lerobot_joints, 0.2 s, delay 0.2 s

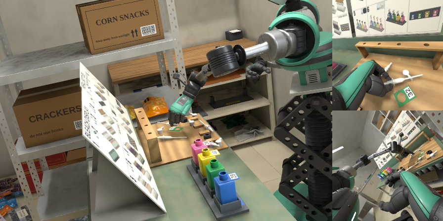R joints -27 12 -2 139 95 -79 15, 197 -6 183, -59 80 -1, 81 59 -1, 51, tips 15 14 124, 24 80 126, 6 80 125, -10 40 66, -21 39 60. L joints 98 47 -115 106 43 -81 150, 556 244 59, 36 -13 -92, -33 -94 0, 0, tips 14 -35 124, 17 -56 126, 7 -44 65, -9 -40 58, -21 -40 52. Torso joints 254. Base. Camera -63 1716 707, 38 -86 -34, -93 -34 -17
{"right_j1.pos": -27.2, "right_j2.pos": 12.0, "right_j3.pos": -2.1, "right_j4.pos": 139.3, "right_j5.pos": 95.3, "right_j6.pos": -79.1, "right_j7.pos": 14.8, "right_grip.pos": 53, "right_thumb_x.pos": 15.1, "right_thumb_y.pos": 13.8, "right_thumb_z.pos": 124.5, "right_index_x.pos": 23.7, "right_index_y.pos": 79.8, "right_index_z.pos": 125.6, "right_middle_x.pos": 6.4, "right_middle_y.pos": 80.0, "right_middle_z.pos": 125.4, "right_ring_x.pos": -9.7, "right_ring_y.pos": 39.9, "right_ring_z.pos": 66.1, "right_little_x.pos": -21.5, "right_little_y.pos": 38.9, "right_little_z.pos": 59.6, "left_j1.pos": 98.4, "left_j2.pos": 47.4, "left_j3.pos": -115.5, "left_j4.pos": 106.0, "left_j5.pos": 42.6, "left_j6.pos": -81.2, "left_j7.pos": 150.1, "left_grip.pos": 0, "left_thumb_x.pos": 14.4, "left_thumb_y.pos": -34.7, "left_thumb_z.pos": 124.5, "left_index_x.pos": 17.0, "left_index_y.pos": -56.1, "left_index_z.pos": 125.6, "left_middle_x.pos": 6.6, "left_middle_y.pos": -43.8, "left_middle_z.pos": 65.1, "left_ring_x.pos": -9.4, "left_ring_y.pos": -40.5, "left_ring_z.pos": 57.9, "left_little_x.pos": -21.2, "left_little_y.pos": -40.1, "left_little_z.pos": 52.2, "t1.pos": 253.6, "forward.pos": 0.0, "left.pos": 0.0, "turn_left.pos": 0.0}

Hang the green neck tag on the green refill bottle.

{"right_j1.pos": -27.1, "right_j2.pos": 12.0, "right_j3.pos": -2.2, "right_j4.pos": 139.5, "right_j5.pos": 95.3, "right_j6.pos": -79.1, "right_j7.pos": 15.0, "right_grip.pos": 53, "right_thumb_x.pos": 15.4, "right_thumb_y.pos": 13.4, "right_thumb_z.pos": 124.5, "right_index_x.pos": 23.7, "right_index_y.pos": 80.0, "right_index_z.pos": 125.6, "right_middle_x.pos": 5.9, "right_middle_y.pos": 79.4, "right_middle_z.pos": 125.4, "right_ring_x.pos": -9.7, "right_ring_y.pos": 40.0, "right_ring_z.pos": 66.1, "right_little_x.pos": -21.4, "right_little_y.pos": 39.2, "right_little_z.pos": 59.8, "left_j1.pos": 104.2, "left_j2.pos": 69.2, "left_j3.pos": -121.7, "left_j4.pos": 115.3, "left_j5.pos": 35.2, "left_j6.pos": -69.6, "left_j7.pos": 138.4, "left_grip.pos": 0, "left_thumb_x.pos": 17.4, "left_thumb_y.pos": -52.7, "left_thumb_z.pos": 117.5, "left_index_x.pos": 18.9, "left_index_y.pos": -39.8, "left_index_z.pos": 119.4, "left_middle_x.pos": 6.6, "left_middle_y.pos": -44.8, "left_middle_z.pos": 62.5, "left_ring_x.pos": -10.4, "left_ring_y.pos": -40.9, "left_ring_z.pos": 56.4, "left_little_x.pos": -21.2, "left_little_y.pos": -41.3, "left_little_z.pos": 51.0, "t1.pos": 252.3, "forward.pos": 0.0, "left.pos": 0.0, "turn_left.pos": 0.0}
